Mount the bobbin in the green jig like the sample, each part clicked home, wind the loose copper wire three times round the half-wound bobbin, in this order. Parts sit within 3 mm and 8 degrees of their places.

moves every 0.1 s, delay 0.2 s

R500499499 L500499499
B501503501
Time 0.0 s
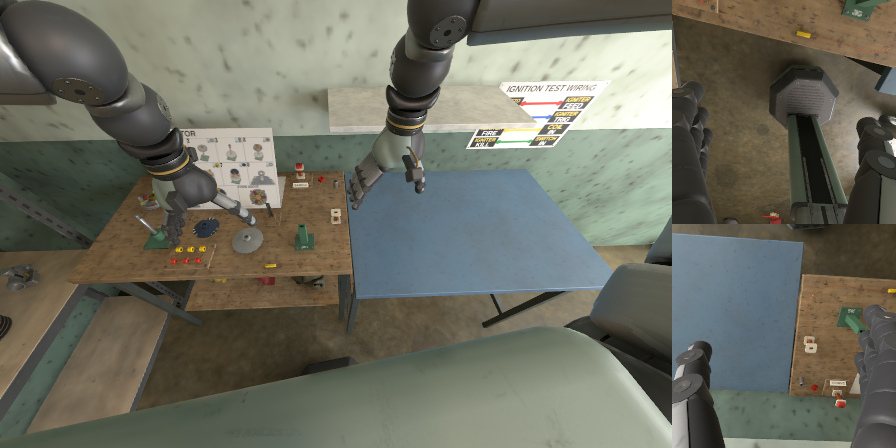C553 R527584337500600500402500482126t500425645i523574647m500574647r477574647e595501307 L436594320500600499598500518126t500576645i523426647m500426647r477426647e385500270 E490553

B503510504
B507520509
B510530513
B513539516
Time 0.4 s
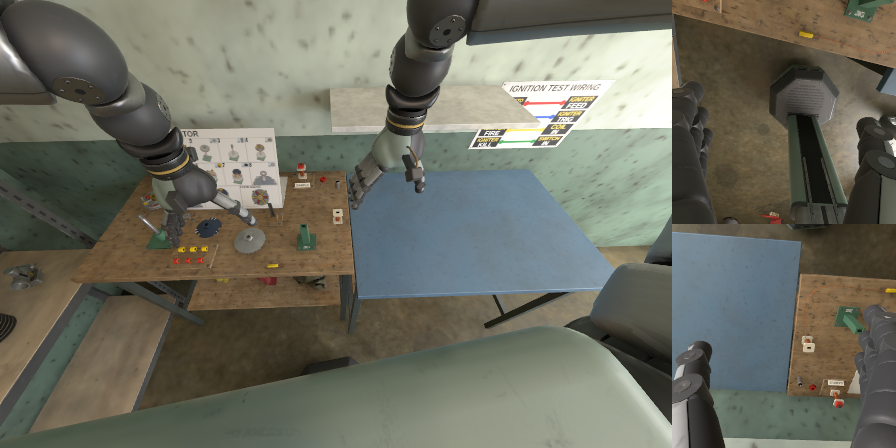C553 R527584337500600500402500482126t500425645i523574647m500574647r477574647e594501307 L436593320499600499598501518126t500576645i523426647m500426647r477426647e385500270 E490553

B515548520
B517554523
B519560525
B520561525
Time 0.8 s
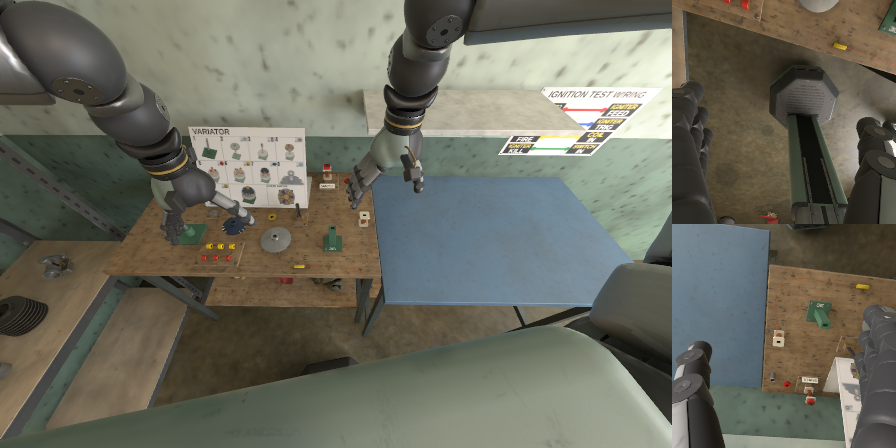C553 R527585337500600500402500482126t500425645i523574647m500574647r477574647e597501305 L435594320500600499598500518126t500576645i523426647m500426647r477426647e388500270 E490553

B520563526
B519562527
B519562527
B518558524
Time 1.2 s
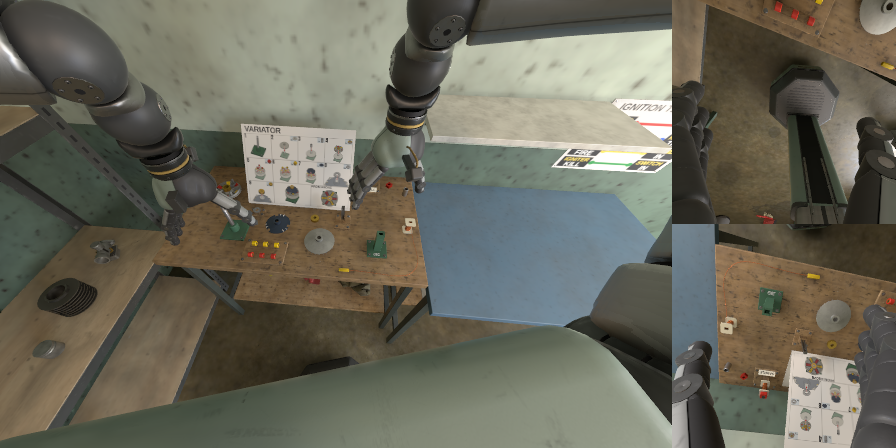C553 R527584337500600500402500482126t500425645i523574647m500574647r477574647e600501305 L436594320500600499598500518126t500576645i523426647m500426647r477426647e390500270 E490553

B517554523
B515547520
B513539517
B511531513
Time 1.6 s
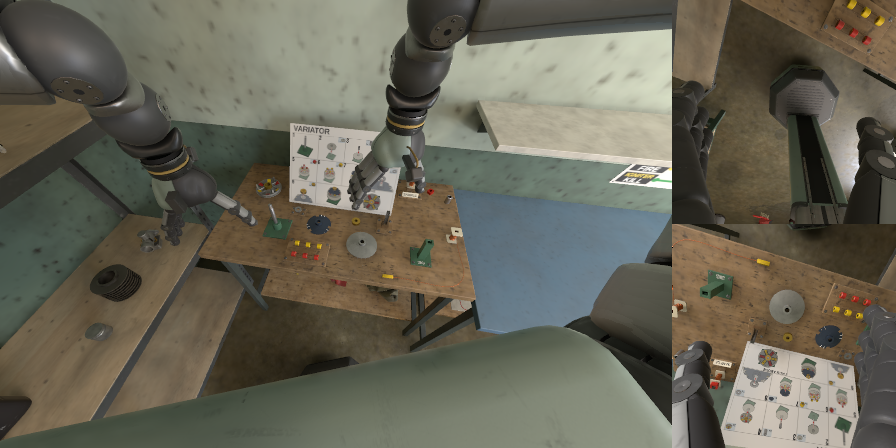C553 R528584337501600500402501482126t500425645i523574647m500574647r477574647e599501305 L437594320500600499598500518126t500576645i523426647m500426647r477426647e390500270 E490553

B507520509
B504511505
R504500498
hold
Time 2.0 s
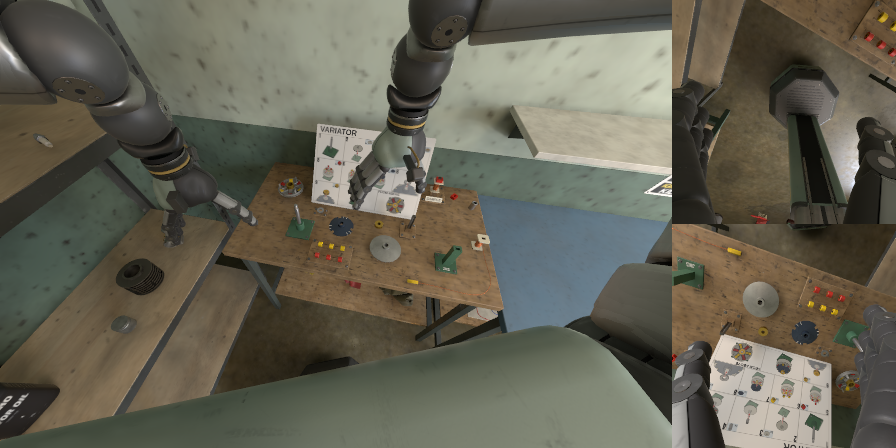C553 R528584336501600500402501482126t500425645i523574647m500574647r477574647e597501306 L437594320500600499598500518126t500576645i523426647m500426647r477426647e388500270 E490553

hold
hold
hold
hold
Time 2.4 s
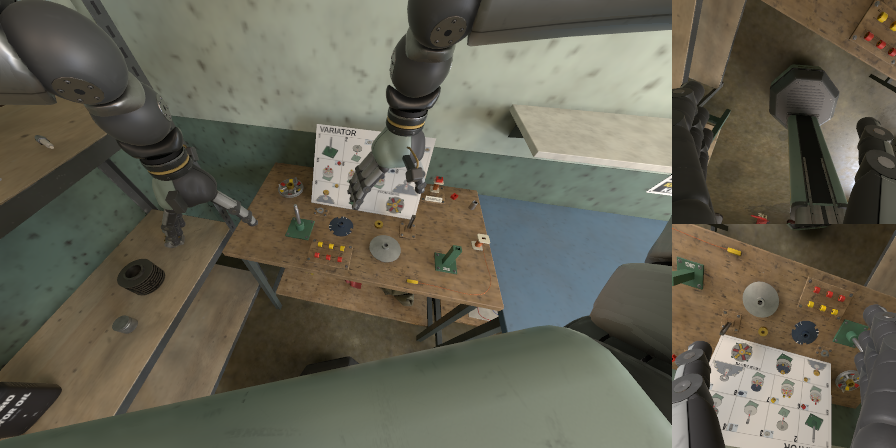C553 R527584337500600500402500482126t500425645i523574647m500574647r477574647e594501307 L436593320500600499598500518126t500576645i523426647m500426647r477426647e385500270 E490553

hold
hold
hold
hold
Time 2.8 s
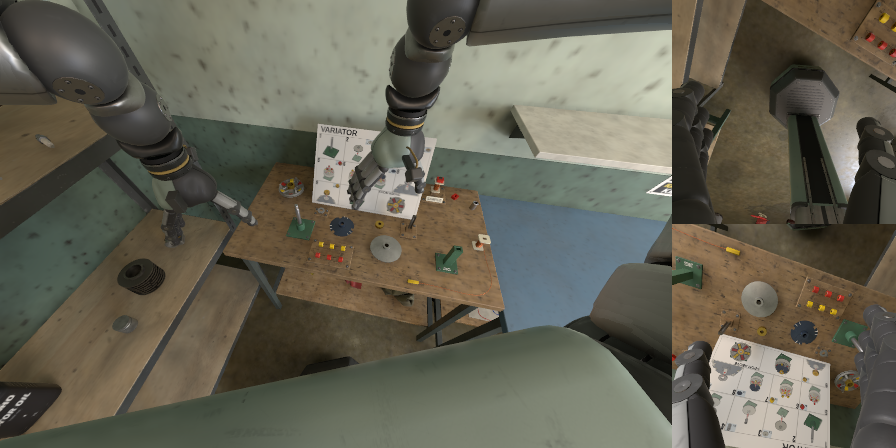C553 R527584337500600500402500482126t500425645i523574647m500574647r477574647e595501307 L436594320500600499598500518126t500576645i523426647m500426647r477426647e386500270 E490553

Li500498499r500498499
Li500491496r500491496
Li500483491r500483491
Li500481489r500481489
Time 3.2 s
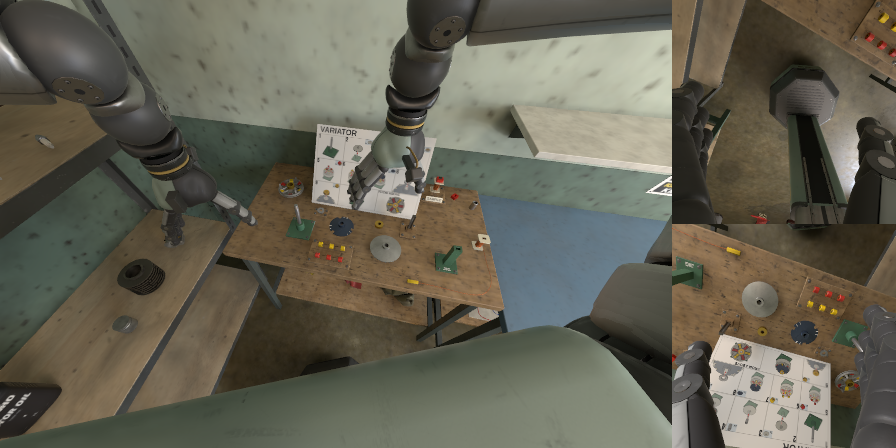C553 R527584337500600500402500482126t500425645i523574647m500574647r477574647e595501307 L436594320500600499598500518126t500576645i523425646m500426647r477425646e385500270 E490553

Li500480487r500480487
Li500486490r500486490
hold
hold
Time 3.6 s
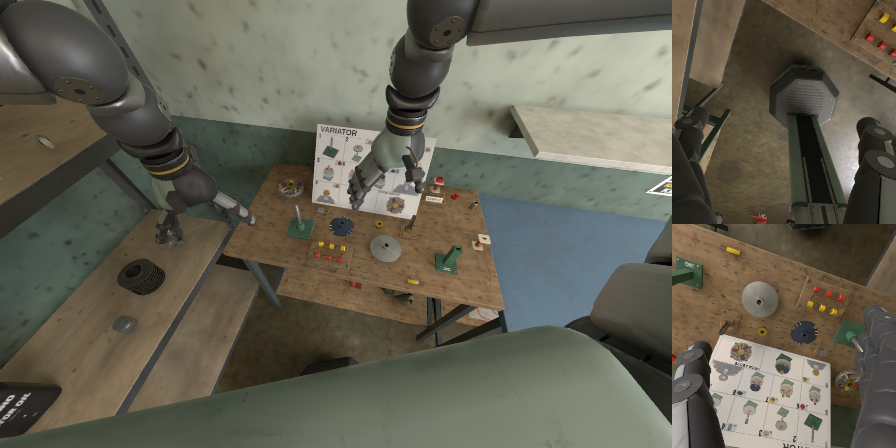C553 R527584337500600500402500482126t500425645i523574647m500574647r477574647e595501307 L436594320500600499598500518126t500576645i523403634m500426647r477403634e385500270 E490553

Li500498498r500498498
Ri500502499r500502499 Li500497497r500497497
Ri500510496r500510496
Ri500517491r500517491
Ri500516491r500516491
Ri500516490r500516490
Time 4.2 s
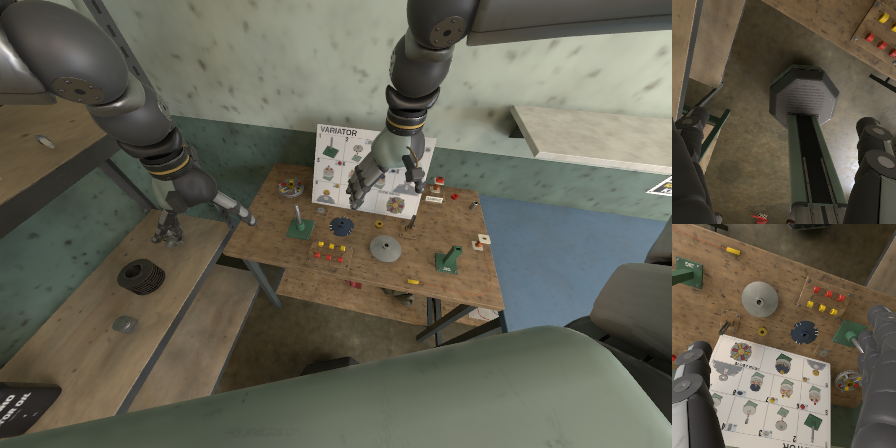C553 R527584337500600500402500482126t500425645i523579645m500574647r477579645e595501307 L436594320500600499598500518126t500576645i523400631m500426647r477400631e385500270 E490553

Ri500515489r500515489 Li500496497
hold
Li500498498
hold
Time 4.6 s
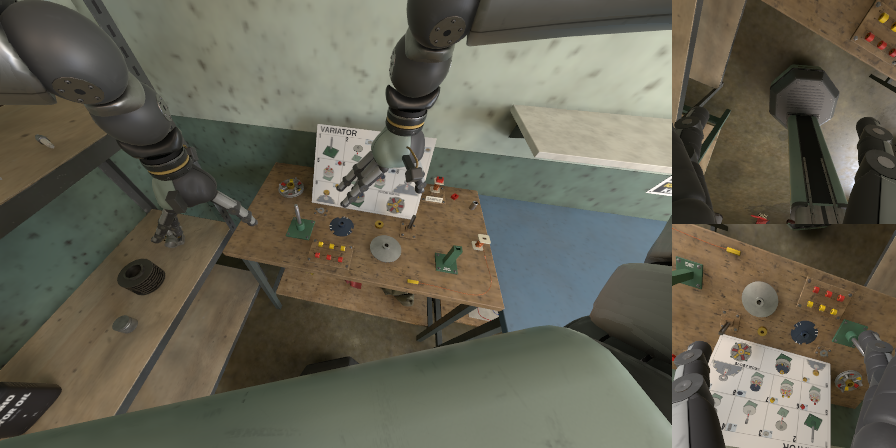C553 R527584337500600500402500482126t500424645i523599633m500574647r477599633e595501307 L436594320500600499598500518126t500576645i523398630m500426647r477400631e385500270 E490553

R502501500t500504500m500497500 L498500498500498500500t500497500m500504500r500498498
R504504502501501500500t500507500m500493500e501499499 L494502496500494500500t500493500m500507500
R508507505501502500500t500510500m500490500e502498497 L491504494500490500500t500490500m500510500
R512510508501503501500t500510500m500490500e505501497 L488505493500486500500t500489500m500510500r500497497
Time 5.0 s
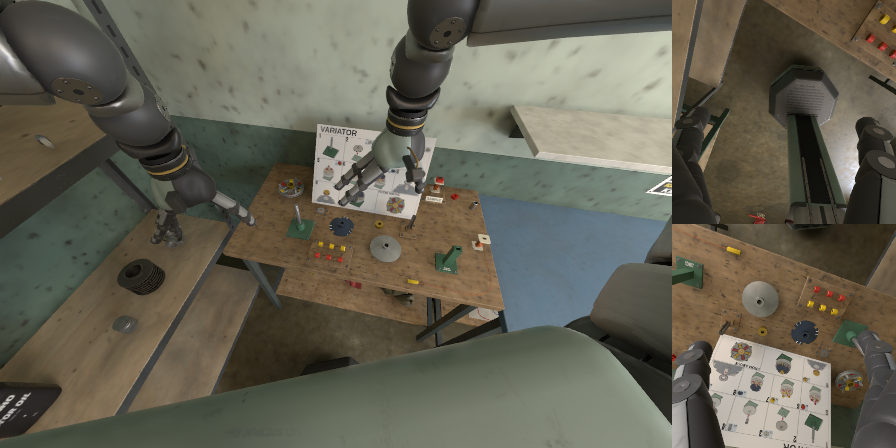C553 R528585337500600500402500482126t500426645i523602629m500572647r477602629e595501307 L435594320500600499598500520126t500574645i523397629m500428647r477400632e385500269 E490553

R515514511502504501500t500509500m500490500 L486505492500485500500t500490500m500510500
R518518513502505501500t500508500m500490500 L486505492500485500500t500492500m500511500
R521521515502506501500t500506499m500489499 L487506493500485500500t500494500m500511500
R522521516503506501500t500506499m500489499 L487506493500485500500t500494499m500511499
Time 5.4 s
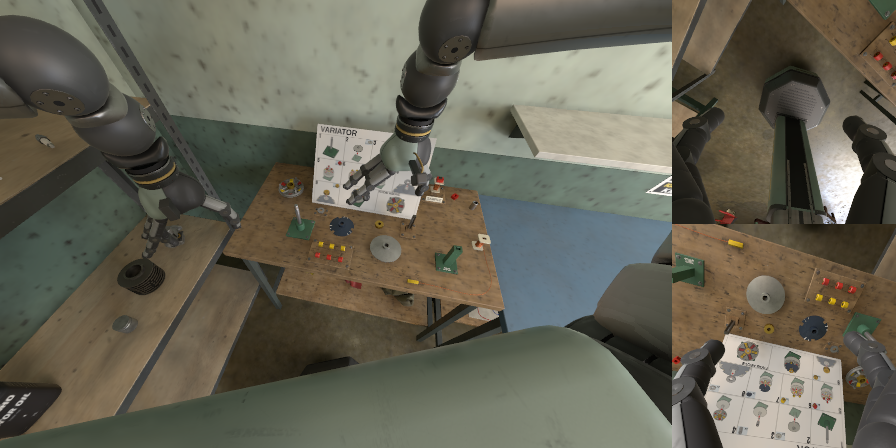C553 R533591342499600502401500487104t500438646i523602629m500559647r477602629e598502306 L430596317500600499592500540103t500562646i523397629m500441647r477401632e381503267 E490553

R521521516503506501500t500506500m500489500 L487505492500484500500t500494499m500511500
R521521516503506501500t500507500m500489500 L486505492501484500500t500493499m500511500
R522521516503506500500t500508500m500489500 L486506492501485501500t500492499m500512500
R522521516503506500500t500509500m500488500 L486506492500485500500t500491500m500512500
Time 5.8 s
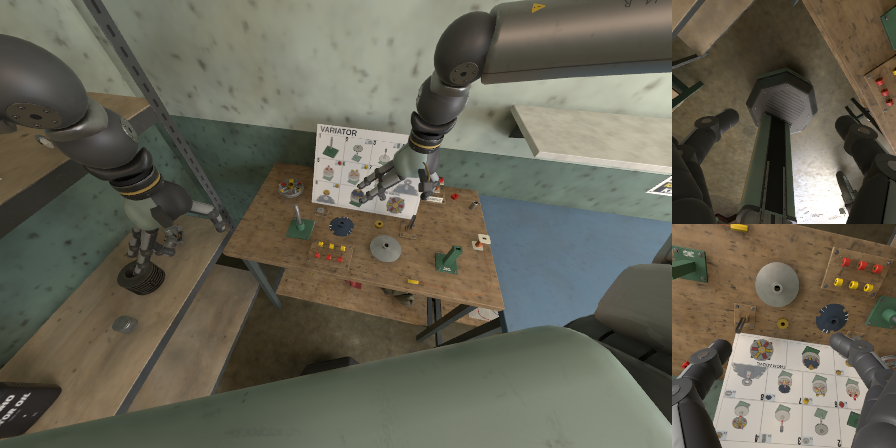C553 R542600349498600506400498496084t500444645i523602629m500546646r477602629e604508306 L424599315501600499580500560083t500555645i523397629m500454646r477401632e375507263 E490553

R521521516503506501500t500509499m500495500e511517502 L486505492500485500500t500491500m500511500e493505492
R522522516503506501500t500509500m500495500e511518502 L486505492500484500500t500491500m500505500
R522521516503505501500t500509500m500496500e506511501 L487505493500485500500t500491500m500504500
R522521516503505500500t500509500e503505500 L486506492500485500500t500491500
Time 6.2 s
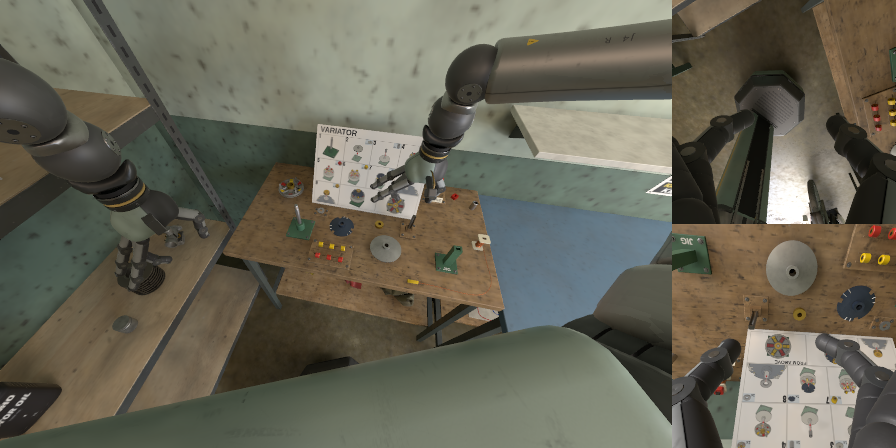C553 R552610357498600510400497505065t500453645i523602629m500536646r477602629e609514306 L418602312501600500564500577061t500546645i523397629m500467647r477401632e371511258 E490553

R520520516503506500500t500510500e502507502 L485506492500485500500t500490500
R520521515503506500500t500508499i500498502m500486497r500498502e503511503 L485506492500484500500t500496500i500501501m500507499r500497497
R519523514503505500500t500501500i500501500m500499500r500501500e501509504 L486506493500484501500t500485497i500504504m500525492r500499499
R518524513503505500500t500501500e497505505 L487506492500485501500t500498500i500500499m500499500r500496497
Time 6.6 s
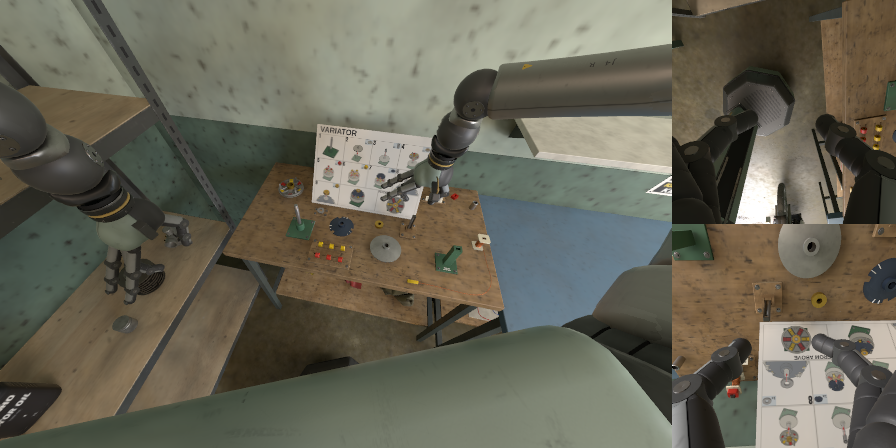C553 R561619365498599514401496514051t500463645i523602629m500532646r477602629e611518306 L412605309501600500544500590049t500536645i523397629m500470647r477401632e367514253 E490553

R515525511502504500500t500502500e497507506 L487505492500485500500t500497500i500499499m500497501
R512526508502503500500e497510507 L486505492500485500500t500502501m500487503
R508525505502502500500e493505508 L486505492500485500500m500493501
R505523503e491504509 L486506492500485500500
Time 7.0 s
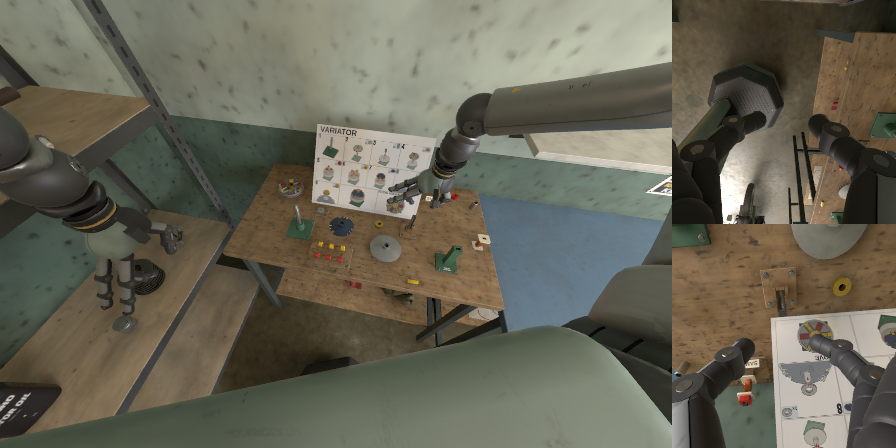C553 R568631371499599517402495520047t500465645i523602630m500530646r477602630e611522308 L406607306500600500522500598038t500531644i523398629m500475646r477399630e363518248 E490553

R503517502501501500500e494506507 L487505493500486500500
R502512500e497506505 L490503495500489500500
R501507499 L494502496500493501500
hold
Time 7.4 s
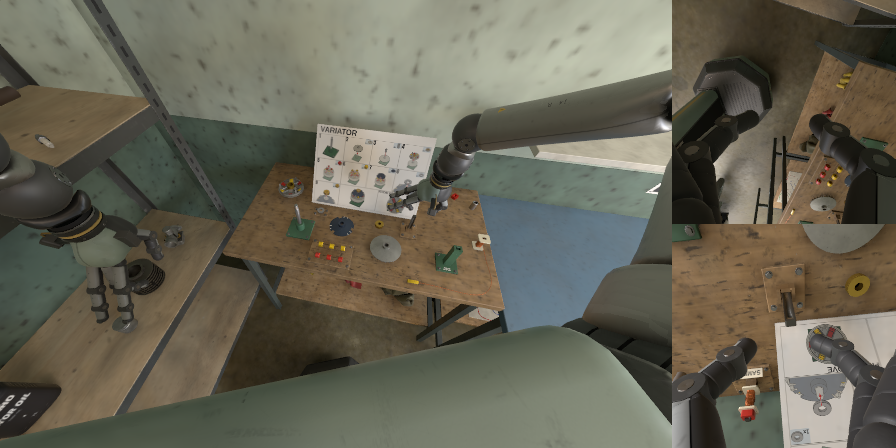C553 R570640372499598518403495522047t500467645i523601630m500531646r477601630e609524311 L400610303501600500500500600044t500532645i523397629m500470646r477397629e361523244 E490553

hold
hold
hold
hold
R500498498 L500498498
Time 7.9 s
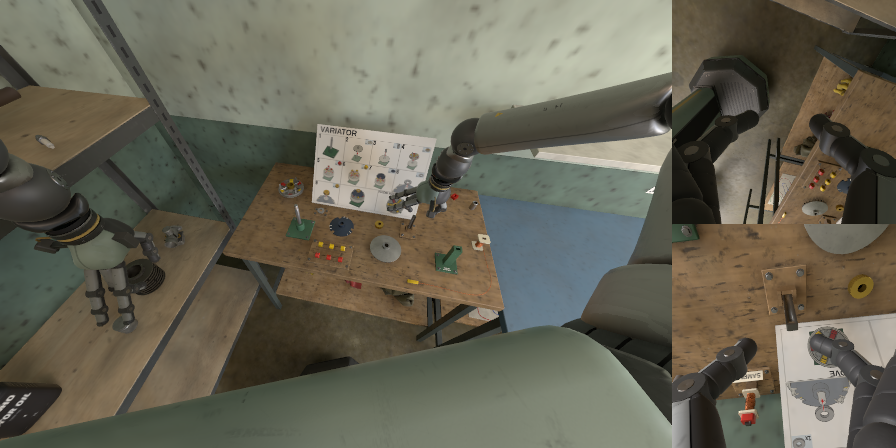C553 R570641372499598518403495522046t500467645i523601630m500531646r477601630e608525312 L399611303500600500496500600044t500532645i523397629m500470646r477397629e360524243 E490553

hold
hold
hold
R497506500t500503500m500497500
R494513500t500505500m500495500
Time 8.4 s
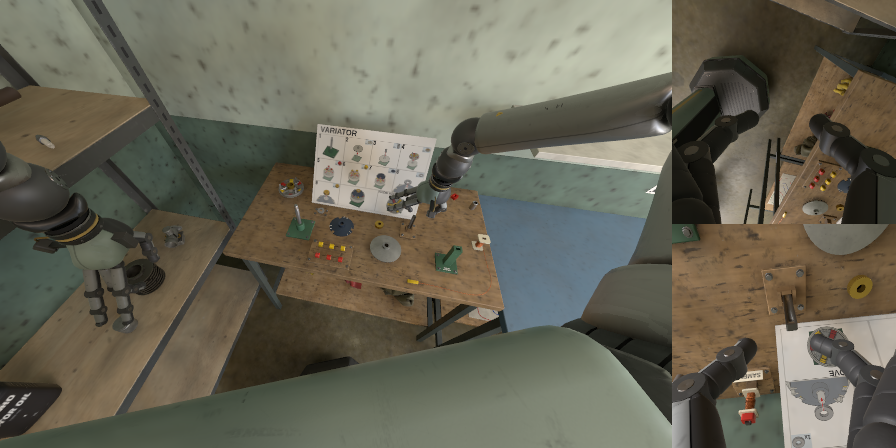C553 R570641372499598518403495522046t500467645i523601630m500531646r477601630e609525312 L399610302500600500496500600044t500532645i523397629m500470646r477397629e360524242 E490553

R494517500
R496517500t500505500m500495500
R499515499t500505500m500495500
R500512498t500505500m500495500
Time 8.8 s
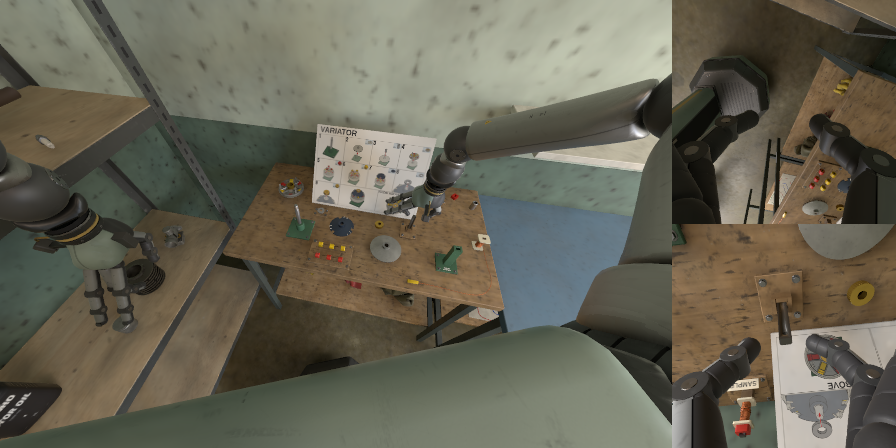C553 R568647373499598518403495522038t500470645i523601630m500527646r477601630e606528314 L399610302500600500496500600044t500532645i523397629m500470646r477397629e360524242 E490553

R500507498t500505500m500495500
Rt500505500m500495500
Rt500505500m500495500
Rt500505500m500495500
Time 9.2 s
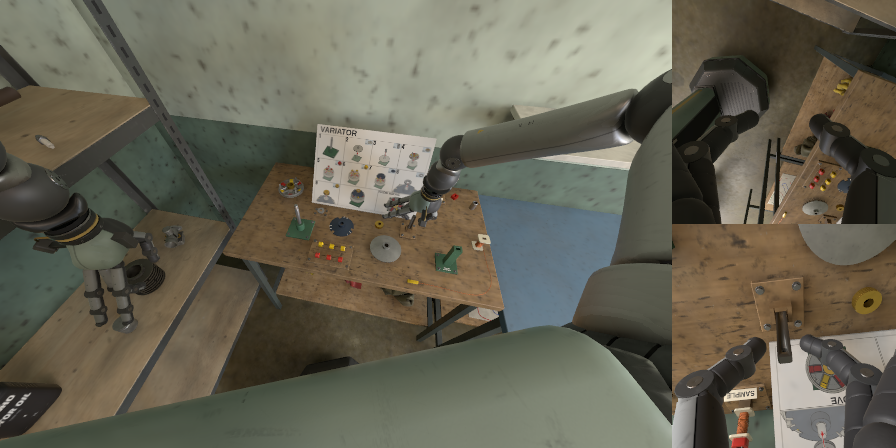C553 R567652373499598518403495522028t500476645i523601630m500521646r477601630e605531316 L399610302500600500496500600044t500532645i523397629m500470646r477397629e360524242 E490553

R501499499t500505500m500495500
Rt500505500m500495500
Rt500505500m500495500
Rt500505500m500495500
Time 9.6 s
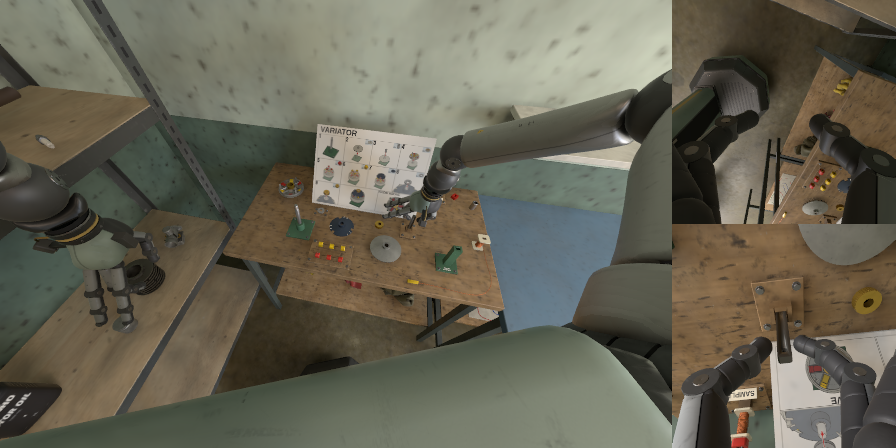C553 R568652373499598518403495522017t500481645i523601630m500515646r477601630e605531316 L399610302500600500496500600044t500532645i523397629m500470646r477397629e360524242 E490553

Rt500505500m500495500
Rt500501500m500499500
Rt500513494i500499500m500479489r500499500
Rt500525486i500497503m500462474r500497503
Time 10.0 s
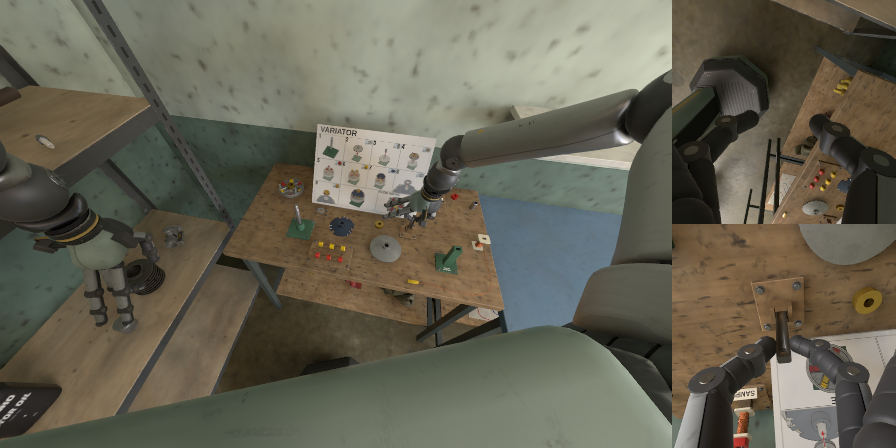C553 R568651373499598518403495522009t500485645i523601630m500512647r477601630e605531316 L399610302500600500496500600044t500532645i523397629m500470646r477397629e360524242 E490553

R500498499t500534478i500494505m500453460r500494505 L501499499500499500500
R500490499i500494505m500454462r500494505 L501499499500495500500
R500480499i500493505m500454462r500493505 L500499498501490500500
R502470498 L500499498501483500500
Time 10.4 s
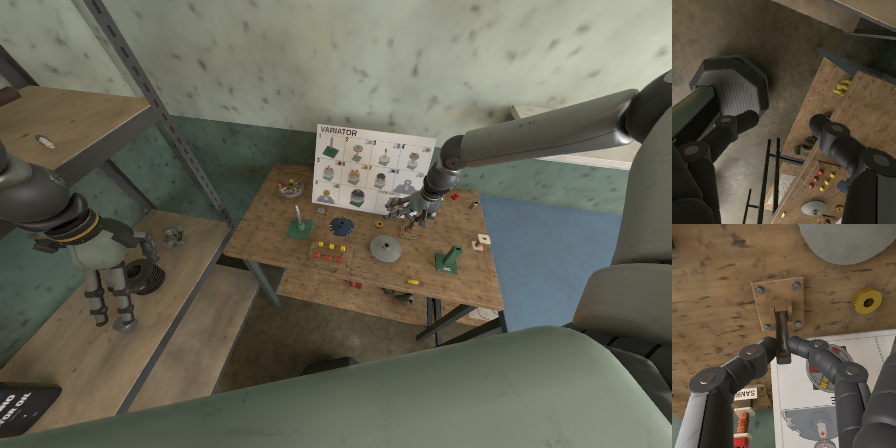C553 R568651372499598518403495522005t500487644i523597634m500510645r477597634e605530316 L399610302500600500494500600044t500532645i523397629m500470646r477397629e360524242 E490553

R504462494i500496503r500496503 L500499498500475499500
R510458486 L500499499500468499500
R517459478 L500500499500463500500e501498503
R522465471 L501500498500459500500
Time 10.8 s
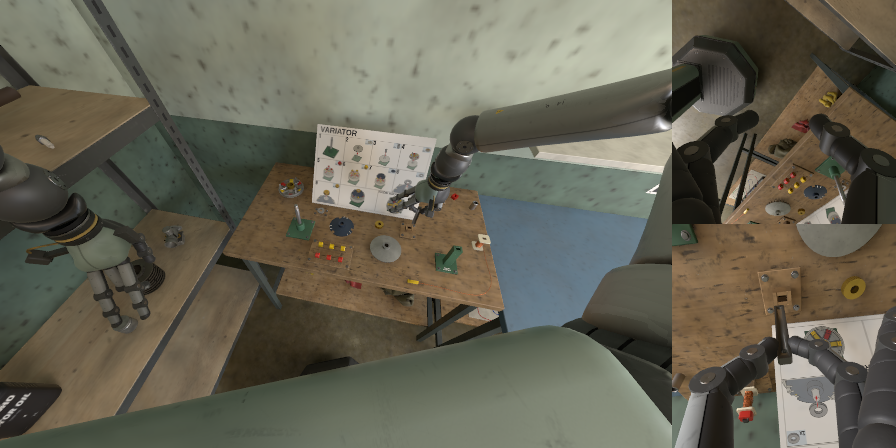C553 R569637371499598518403495522005t500488643i523588641m500510645r477588641e608524311 L399610302500600500464500593044t500532645i523397629m500470646r477397629e360525242 E490553

R526474466 L501499499500457500500
R529484462499500500500e535510460 L501499499500455500500e500500503
R530493461 L500499499500454500500
R529499463 L501499499500457499500
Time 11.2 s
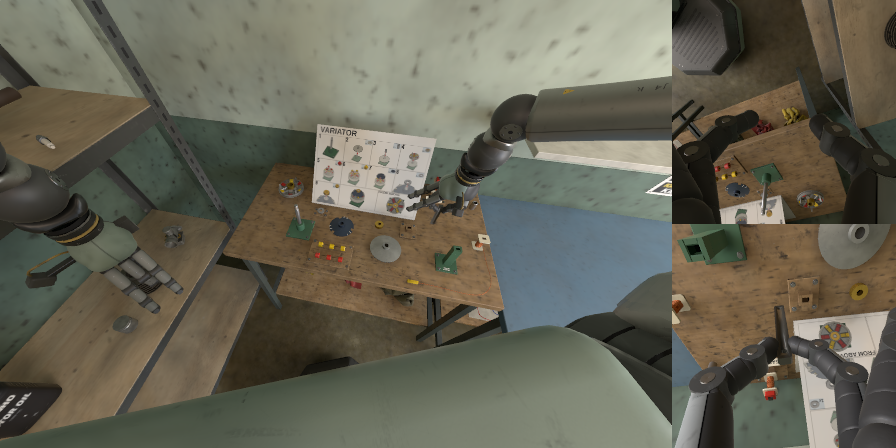C553 R579624358499598519403495522005t500488643i523589640m500510645r477589640e621519296 L399611303500600500416500555044t500532645i523397629m500470646r477397629e360525242 E490553

R526501466 L500499499500460499500e500499500
R519502473e520530471 L500500499500466500500
R513502481e512520480 L500500499500471500500
R507500491e504506492 L499500499500480500500
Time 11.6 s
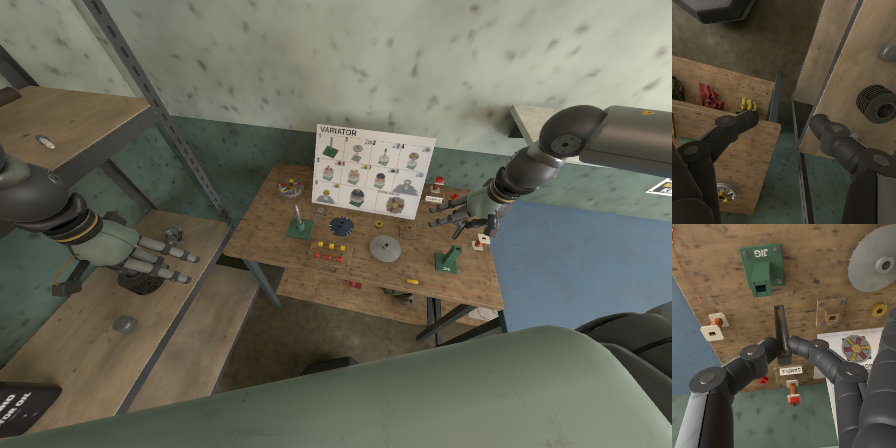C553 R591623343499598518403495522004t500488643i523589640m500510645r477589640e636531278 L399610303500600500400500495044t500532645i523397629m500470646r477397629e359526243 E490553

Re500499500 L499499500500487500500
L499499500501493500500
hold
hold
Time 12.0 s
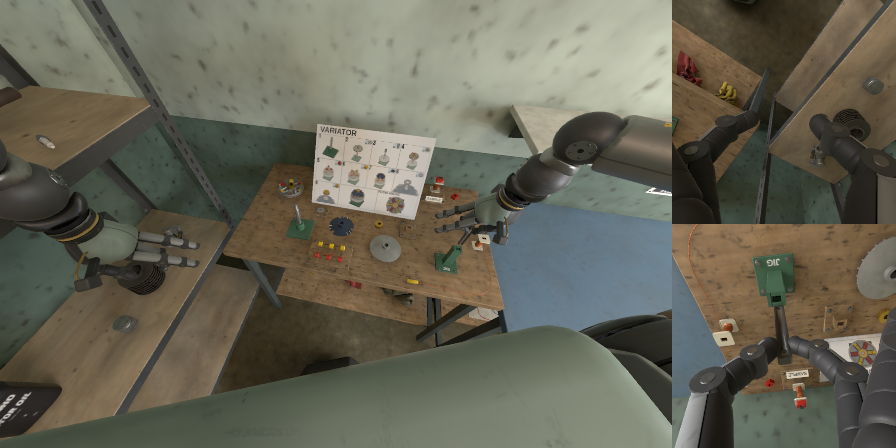C553 R593624340499598518403495522004t500488643i523589640m500510645r477589640e639538272 L399610303500600500405500468044t500532645i523397629m500470646r477397629e359525243 E490553

R500499498
hold
hold
R503504497501499502500e503513494
R503510496501499503500e507525489
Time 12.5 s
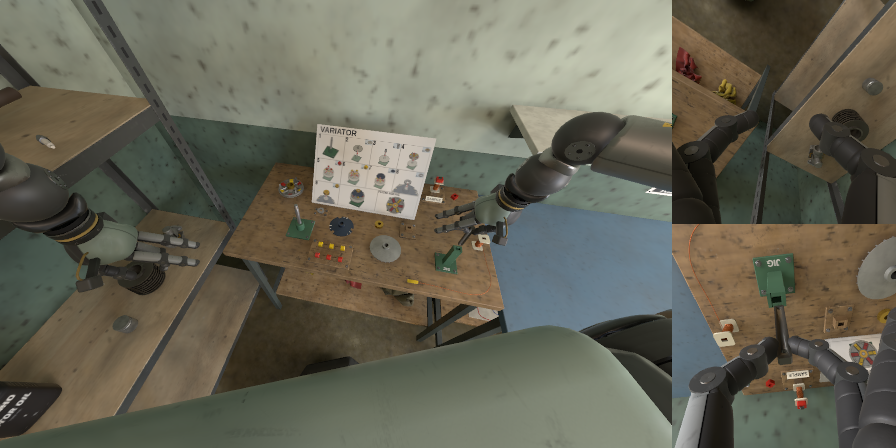C553 R593624340500598518403495522004t500488643i523589640m500510645r477589640e639537272 L399610303500600500406500467044t500532645i523397629m500470646r477397629e359525243 E490553

R502511496501499502500e504517493
R502509497e500503500
R501507498500500500500e498493503
R500507498e498491503
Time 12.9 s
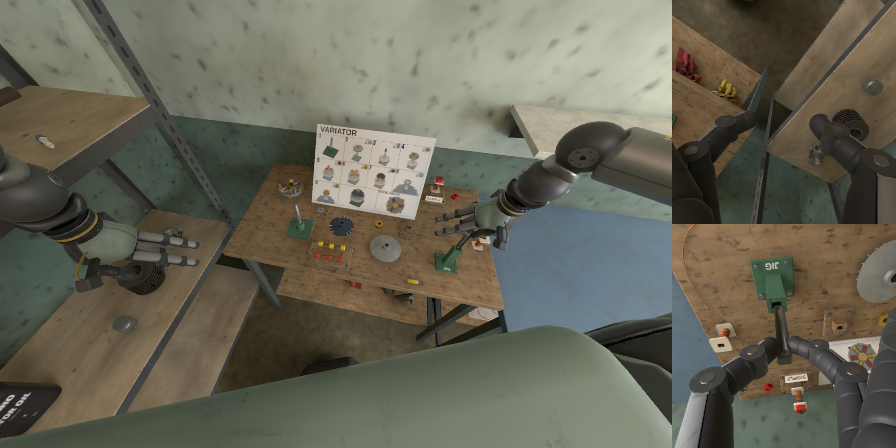C553 R594627339496598519403492521004t500488643i523589640m500510645r477589640e641544269 L399610303500600500406500467044t500532645i523397629m500470646r477397629e359525242 E490553

R500504498e499495501
hold
hold
hold
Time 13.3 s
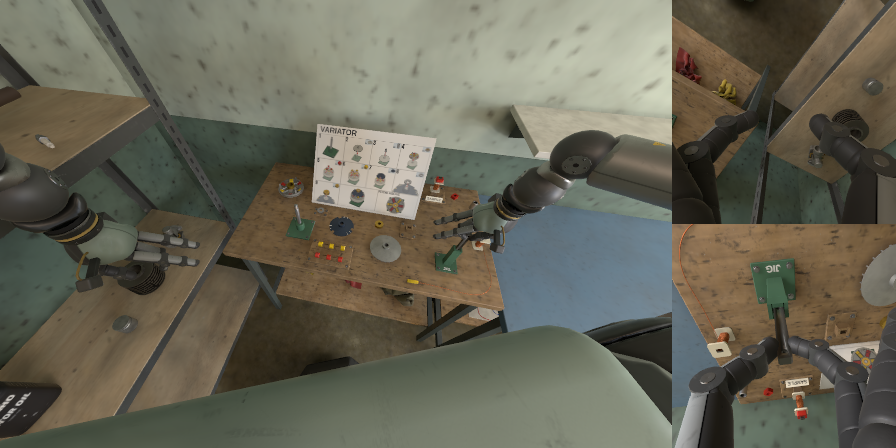C553 R594630339496598519403492521004t500488643i523589640m500510645r477589640e641542270 L399610303500600500406500467044t500532645i523397629m500470646r477397629e359525242 E490553

R500503498
R500508498
R501509498
R501508497
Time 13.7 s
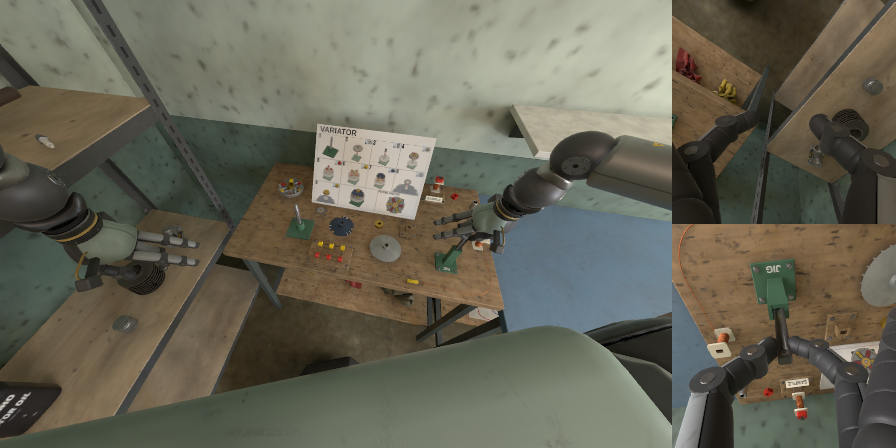C553 R594631339496598519403492521004t500488643i523589640m500510645r477589640e640543270 L399610303500600500405500467044t500532645i523397629m500470646r477397629e359525243 E490553

R500509496
R500512495
hold
R502511496
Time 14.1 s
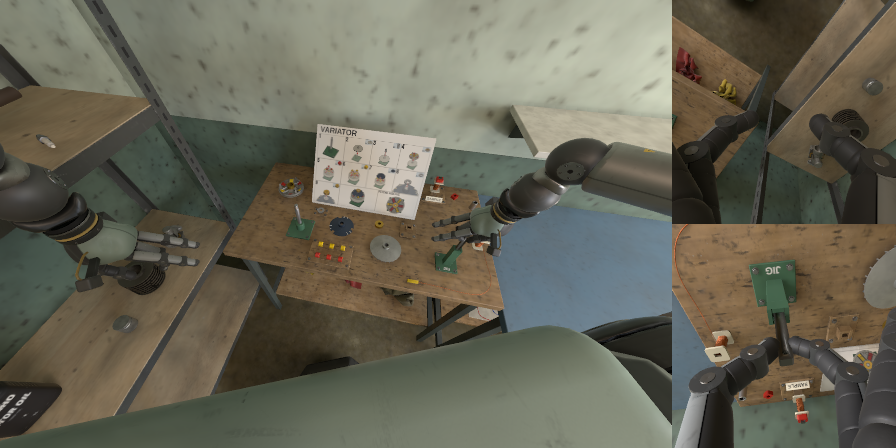C553 R594633340496598520403492521004t500489643i523589640m500510645r477589640e641543271 L399610303500600500405500467044t500532645i523397629m500470646r477397629e360525243 E490553

hold
hold
R501504497t500524487i500499500m500461474r500499500
R501498498t500509497i500499500m500485494r500499500
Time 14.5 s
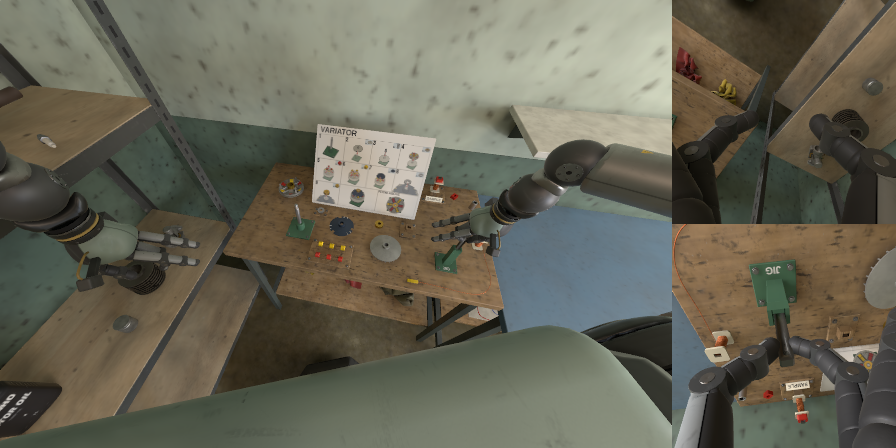C553 R594634340496598520403492521004t500489642i523589640m500511645r477589640e641544271 L399610303500600500405500467044t500532645i523397629m500470646r477397629e360525244 E490553

R501498498t500500499i500501500m500499500r500501500
R501499499t500500499m500501500
R502498503t500500499
R503496509t500500499m500500499
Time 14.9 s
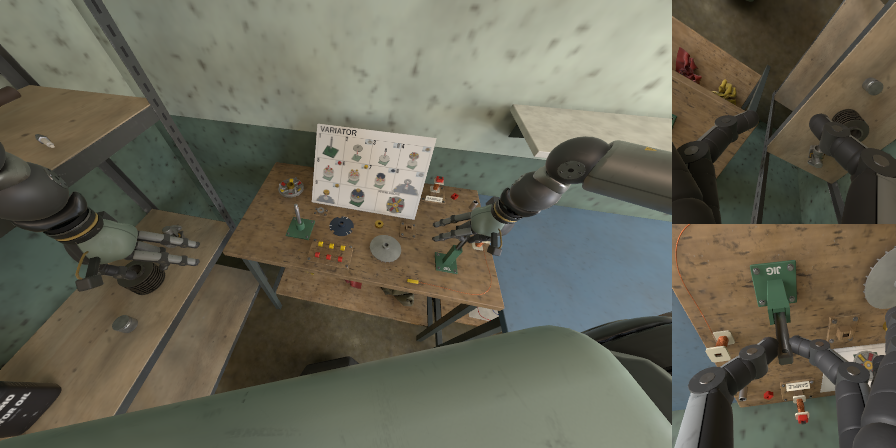C553 R594633339496598519403492521007t500487643i523588640m500511646r477588640e640543270 L399610303500600500405500467044t500532645i523397629m500470646r477397629e359525243 E490553

R505495517t500498499m500501499
R508496521t500492501i500504498m500508500r500504498
R515500519t500487502i500508494m500512501r500508494
R522504514t500485502i500509493m500514501r500509493
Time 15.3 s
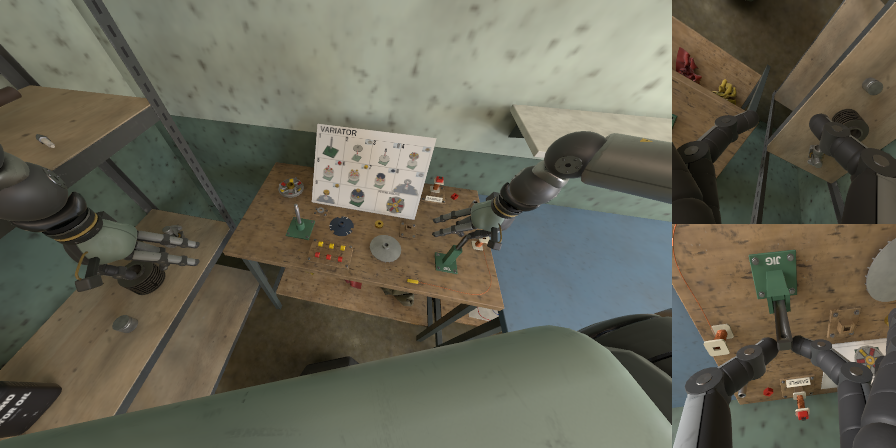C553 R595632344496598519403492521009t500486642i523590639m500513646r477590639e638537274 L399610303500600500405500467044t500532645i523397629m500470646r477397629e359525243 E490553

R529508510t500484502i500508494m500513501r500508494
R535512508500499501500t500485501i500507494m500513500r500507494
R536514507t500485501i500504496m500512500r500504496
R537515508500499501500i500503497m500510500r500503497
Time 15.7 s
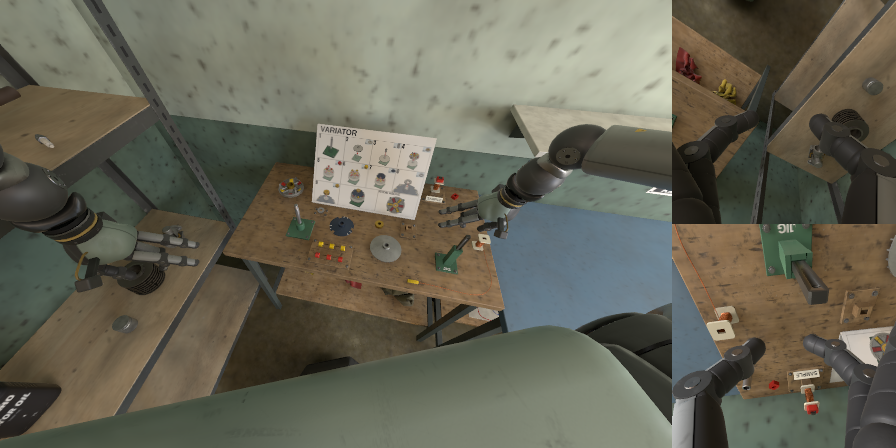C553 R605634351496598518403492521037t500472644i523597634m500527647r477597634e638535276 L399610303500600500405500467044t500532645i523397629m500470646r477397629e359525242 E490553

R535515507t500494500
R533516507i500502498r500502498
R526517505501499500500
R519517503
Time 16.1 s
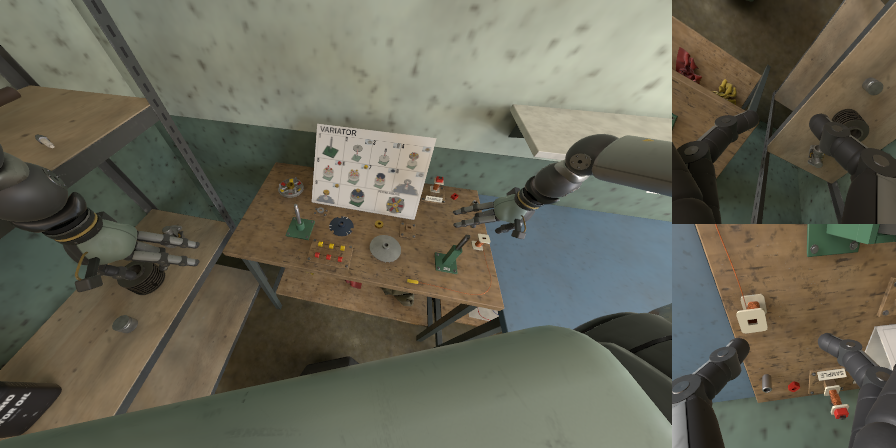C553 R620641355494598518402490519062t500459645i523601630m500539647r477601630e638538276 L399610303500600500405500467044t500532645i523397629m500470646r477397629e359525242 E490553

R510515500
R504511499
R500505499
R499500499500500500500
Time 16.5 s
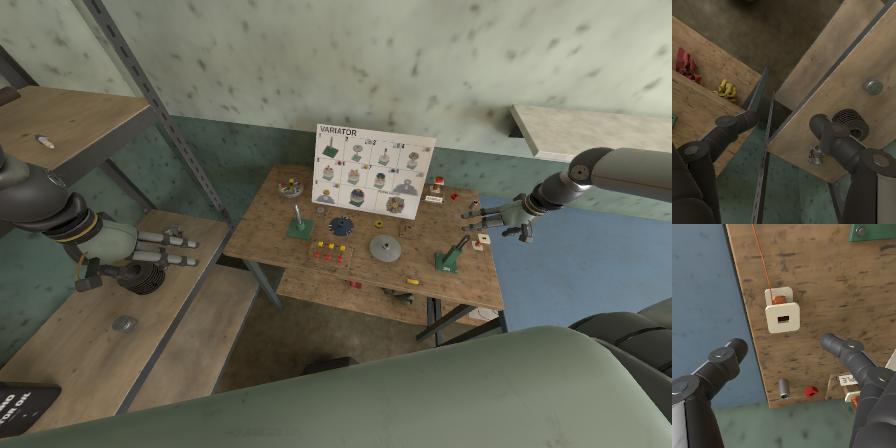C553 R629649357493598518402490518064t500458645i523602629m500540647r477602629e637539279 L399610303500600500405500467044t500532645i523397629m500470646r477397629e359525242 E490553

hold
hold
R498506498501500500500t500502500m500498500
R496514498502500499500t500505500m500495500
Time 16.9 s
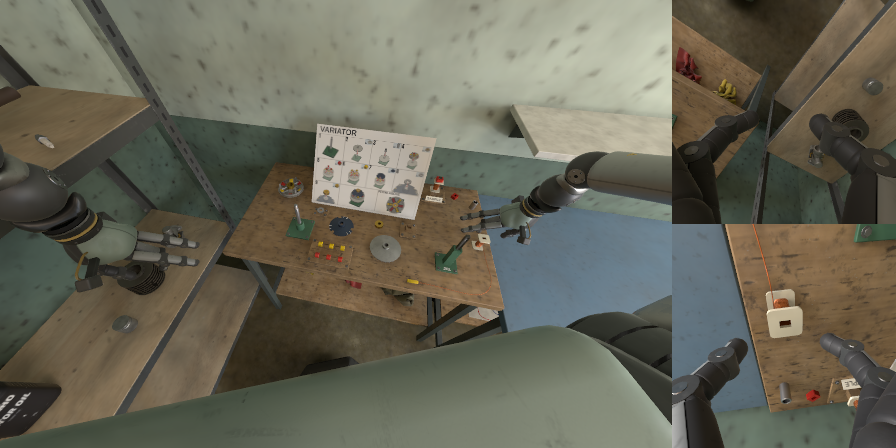C553 R629650357493598518402490518064t500458645i523602629m500540647r477602629e636539280 L399610303500600500405500467044t500532645i523397629m500470646r477397629e359525242 E490553

R497521498
R498525499t500505500m500495500
R499521499501500500500t500505500m500495500
R500515499t500505500m500495500
